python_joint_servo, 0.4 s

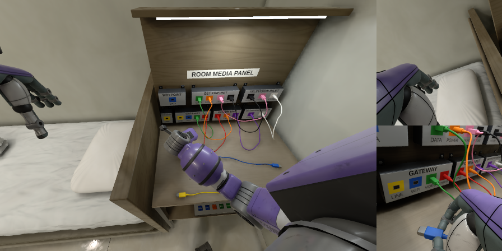R joints 30 11 -25 103 -28 -92 104, 506 -201 855, 43 8 -90, 24 -97 3, 4, tips 19 33 107, 19 59 109, 6 45 62, -10 44 55. L joints 98 45 -50 122 63 -107 61, 468 152 1188, 0 0 -100, -100 0 0, 96, tips 15 12 123, 21 -106 124, 4 -106 125, -13 -107 122. Torso joints 484. Base. Head -27 46. Camera 130 -36 1376, 62 -31 -72, -45 -89 0
right.servo_j([0.527, 0.198, -0.428, 1.802, -0.490, -1.609, 1.816])
right.gripper.move(0.004)
right.move_thumb(0.019, 0.033, 0.107)
right.move_index(0.019, 0.059, 0.109)
right.move_middle(0.006, 0.045, 0.062)
right.move_ring(-0.010, 0.044, 0.055)
left.servo_j([1.710, 0.785, -0.868, 2.123, 1.099, -1.875, 1.057])
left.gripper.move(0.096)
left.move_thumb(0.015, 0.012, 0.123)
left.move_index(0.021, -0.106, 0.124)
left.move_middle(0.004, -0.106, 0.125)
left.move_ring(-0.013, -0.107, 0.122)
torso.move(0.484)
base.move(0.000, 0.000, 0.000)
head.move(-0.467, 0.799)

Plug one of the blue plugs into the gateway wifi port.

right.servo_j([0.705, 0.078, -0.411, 1.488, -0.656, -1.703, 2.040])
right.gripper.move(0.000)
right.move_thumb(0.019, 0.047, 0.099)
right.move_index(0.022, 0.043, 0.099)
right.move_ring(-0.010, 0.044, 0.056)
left.servo_j([1.710, 0.785, -0.867, 2.122, 1.099, -1.875, 1.057])
